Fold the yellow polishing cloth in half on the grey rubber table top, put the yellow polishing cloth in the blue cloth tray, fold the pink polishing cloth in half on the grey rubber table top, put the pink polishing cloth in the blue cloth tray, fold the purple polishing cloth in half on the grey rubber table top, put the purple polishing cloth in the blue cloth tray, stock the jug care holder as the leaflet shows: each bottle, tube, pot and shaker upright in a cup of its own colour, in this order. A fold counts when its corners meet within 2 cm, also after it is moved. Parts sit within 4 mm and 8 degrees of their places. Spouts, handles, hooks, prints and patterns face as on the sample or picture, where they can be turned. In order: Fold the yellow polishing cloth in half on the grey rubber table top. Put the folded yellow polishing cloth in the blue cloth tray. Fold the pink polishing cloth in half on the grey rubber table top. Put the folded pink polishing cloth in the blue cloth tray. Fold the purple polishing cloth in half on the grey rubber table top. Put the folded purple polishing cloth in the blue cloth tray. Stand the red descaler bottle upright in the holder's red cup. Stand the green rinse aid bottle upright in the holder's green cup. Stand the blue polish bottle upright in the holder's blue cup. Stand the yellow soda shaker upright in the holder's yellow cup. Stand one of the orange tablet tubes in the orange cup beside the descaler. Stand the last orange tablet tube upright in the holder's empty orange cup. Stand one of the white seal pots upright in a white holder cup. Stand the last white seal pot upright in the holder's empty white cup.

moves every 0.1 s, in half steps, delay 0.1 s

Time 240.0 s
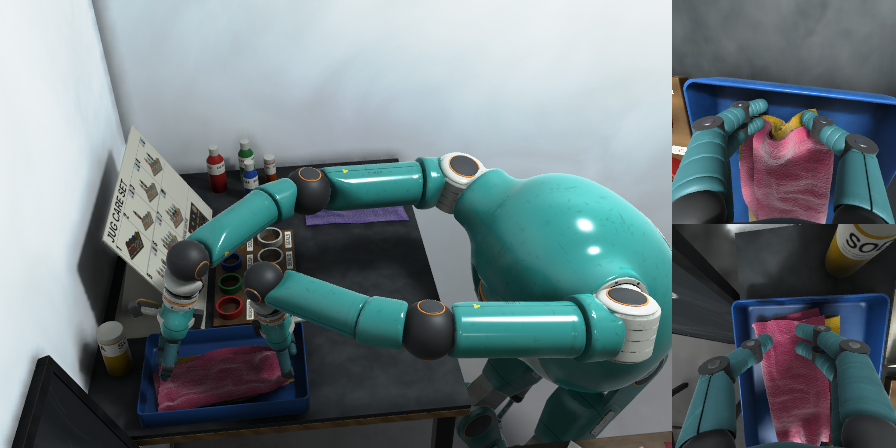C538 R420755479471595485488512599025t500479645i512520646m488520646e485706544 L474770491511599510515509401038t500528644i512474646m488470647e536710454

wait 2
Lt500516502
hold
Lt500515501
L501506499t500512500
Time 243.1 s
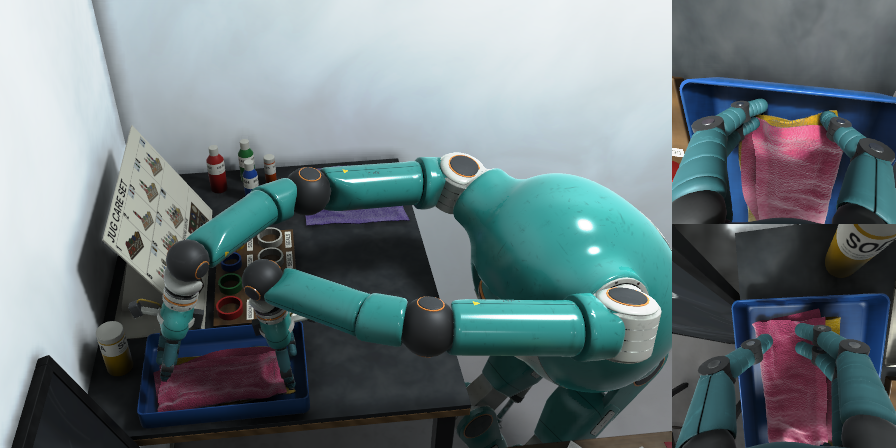C538 R420755479471595485488512599025t500479645i512520646m488520646e485706544 L474770491512599507514506401063t500550645i512474646m488465646e536710455

hold
hold
hold
L500506500
hold
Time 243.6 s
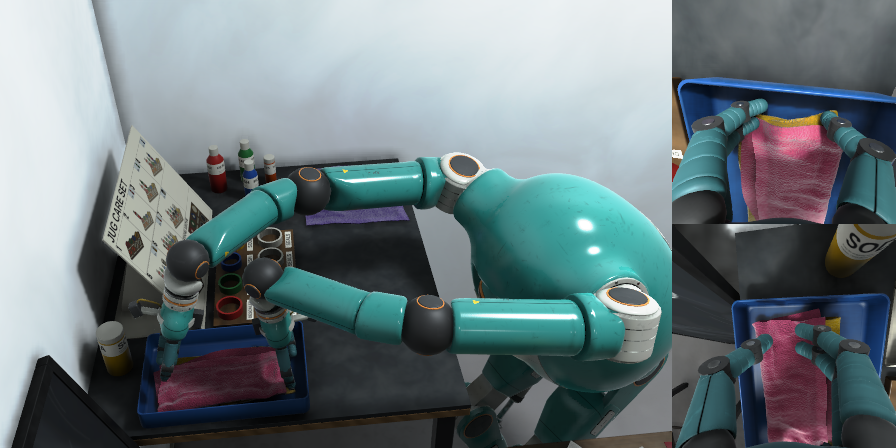C538 R420755479471595485487512599025t500479645i512520646m488520646e485706544 L474770491512599506514504401064t500550645i512474647m488464646e535710456

hold
Lm500490500
Lm500489500
Lm500489500
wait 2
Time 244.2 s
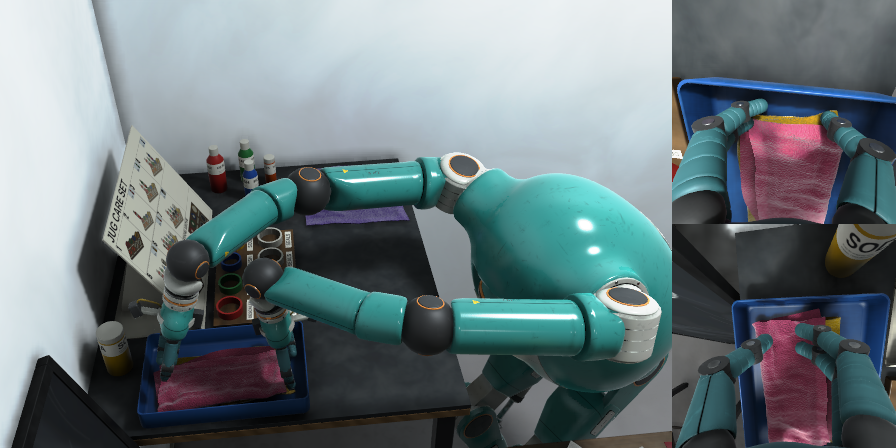C538 R420755479471595485487512599025t500479645i512520646m488520646e485706544 L474770491512599506514504401068t500550645i512474646m488457646e535710456

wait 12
Lm500491500
hold
hold
Lm500493500
Lm500493500
hold
Lm500493500
Lm500494500
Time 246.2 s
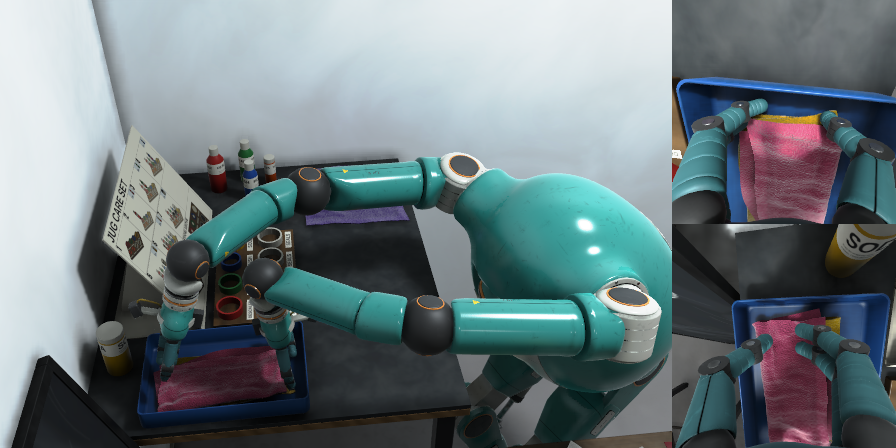C538 R420755479471595485488512599025t500479645i512520646m488520646e485706544 L474770491512599506514504401072t500550645i512474647m488448647e535710456

hold
hold
hold
L500498500
L500488500
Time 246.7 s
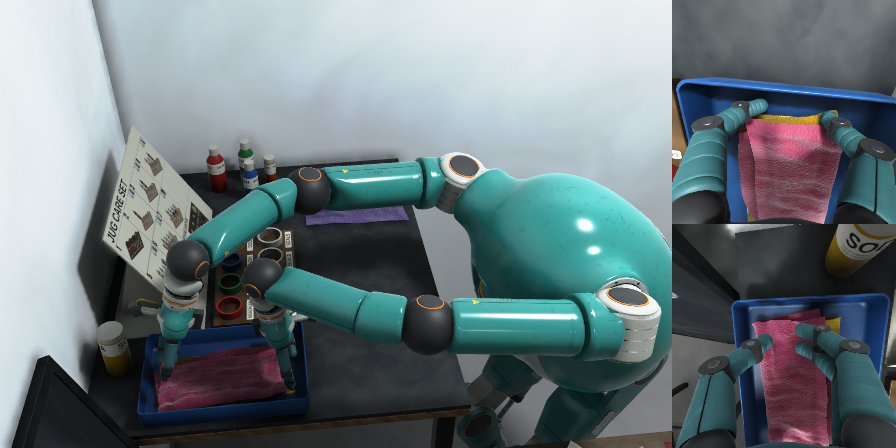C538 R420755479471595485488512599025t500479645i512520646m488520646e485706544 L474770491512599506514504401073t500550645i512474646m488446647e535710456

L499478499500502503500
L497470497499502504500
L496470493496502507500
L495472489496502510500
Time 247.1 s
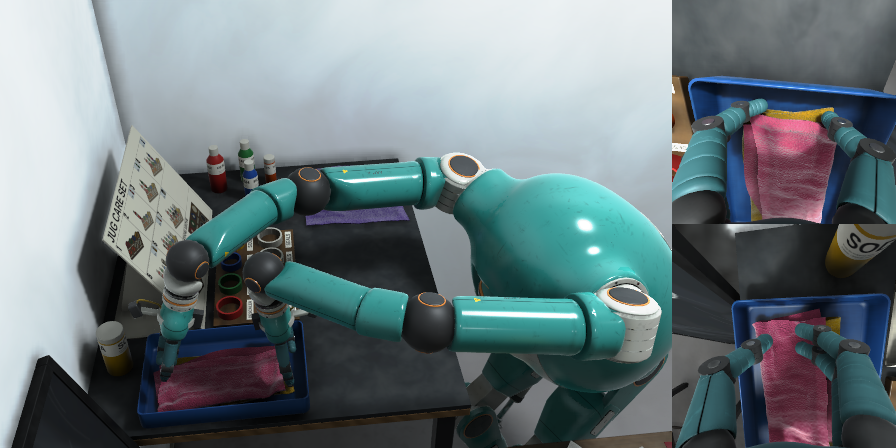C538 R420755478471595485487512599025t500479645i512520646m488520646e485706544 L474765490510599505513503401075t500551645i512474646m488445647e536706455

L496482490
hold
hold
L497494494499500501500t500492500i500504500m500506500
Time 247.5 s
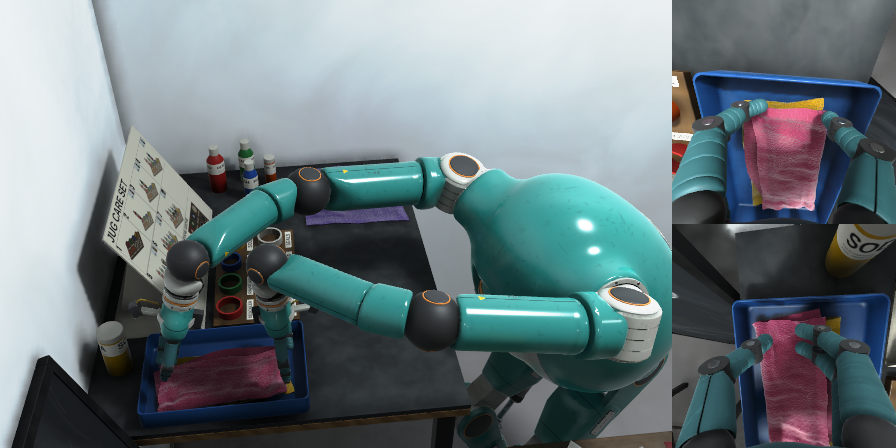C538 R420755478471595485487512599025t500479645i512520646m488520646e485706544 L473762489506600503512502401075t500551645i512474647m488445647e537704453

L495486489t500485500m500512500
L493480484499502504500m500512500
L492478483499502504500t500488500m500512500
L490476479497500506500t500488500m500512500
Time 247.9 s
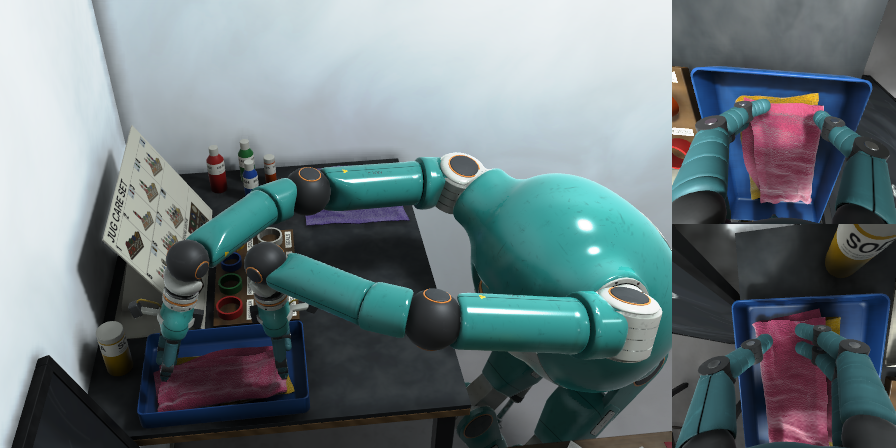C538 R420755479471595485488512599025t500479645i512520646m488520646e485706544 L472759487504600502512502401057t500540645i512478646m488454647e537703452

L490478479497500506500t500488500m500512500
L492482483t500489500m500512500
L493486487499502501500t500495500m500512500
L497492494t500499500m500508500
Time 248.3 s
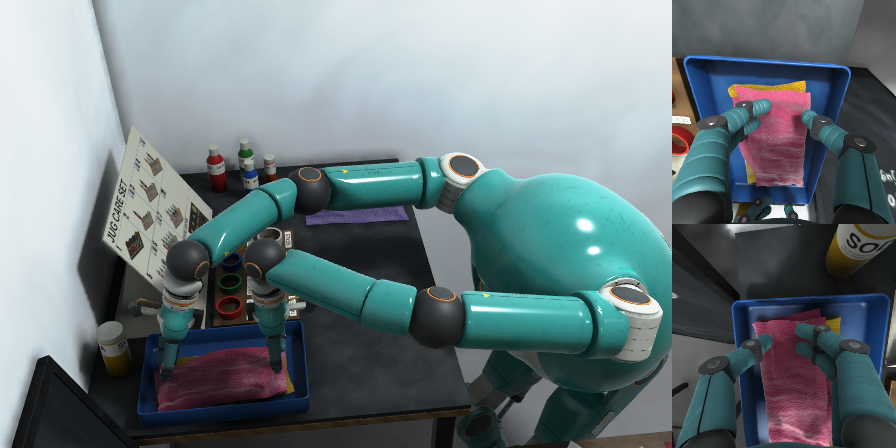C538 R420755478471595485487512599025t500479645i512520646m488520646e485706544 L470755482501600501511500401037t500526646i512478646m488467647e538700451

L500496497t500496499i500504499m500502499
Lt500498500i500501500m500503500
Lt500497499i500502499
Lt500492498i500505499m500508499
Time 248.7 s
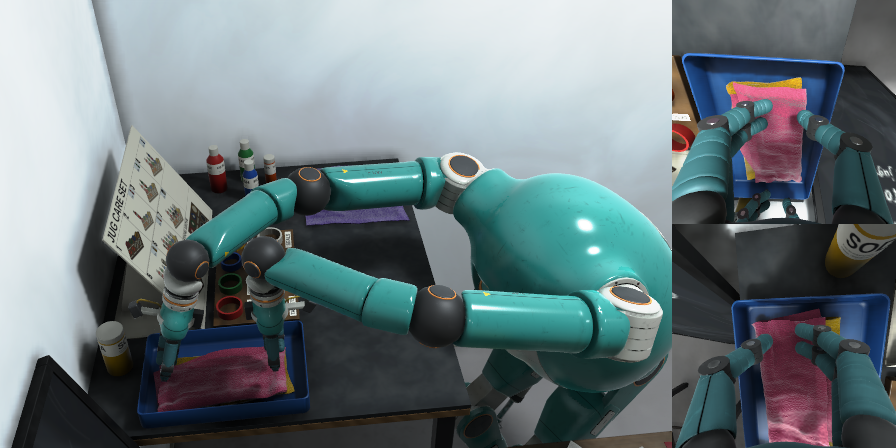C538 R420755478471595485488512599025t500479645i512520646m488520646e485706544 L470754481501600500511500401029t500523645i512480646m488474646e538699451

Lt500500501i500499500m500501500
Lt500502501m500502500
Li500496501
hold
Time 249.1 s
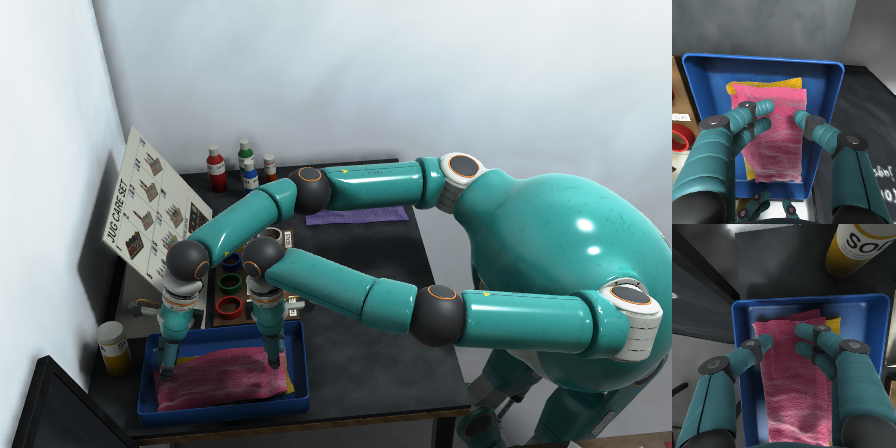C538 R420755478471595485488512599025t500479645i512520646m488520646e485706544 L470754481501600500511500401025t500521645i512480646m488478646e538699451

hold
L494502506499498504500
R500500503 L487502513497498506500
R498502507 L481504521493500507500
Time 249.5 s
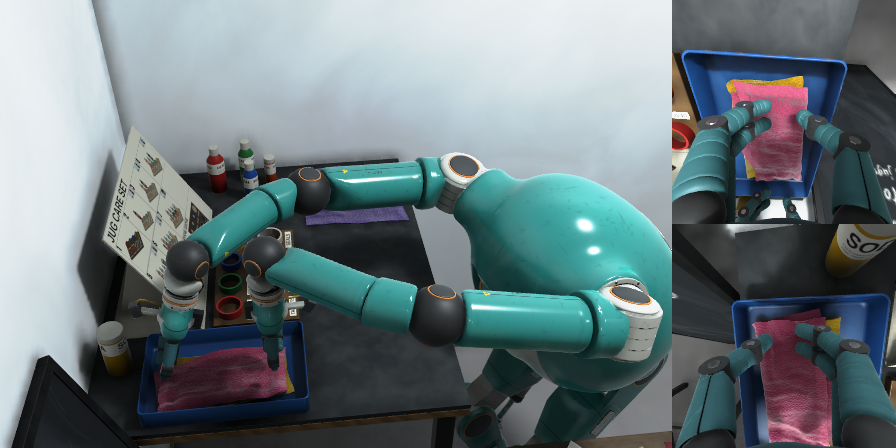C538 R420755479471595485487512599025t500479645i512520646m488520646e485706544 L469754482498600499512499401027t500523646i512479646m488478646e538700452

R498504510499498499500 L477506525490500510500
R500506508 L477510525490500510500
R500508508499498499500 L478514524490498510500
R500510511 L483516522490498513500
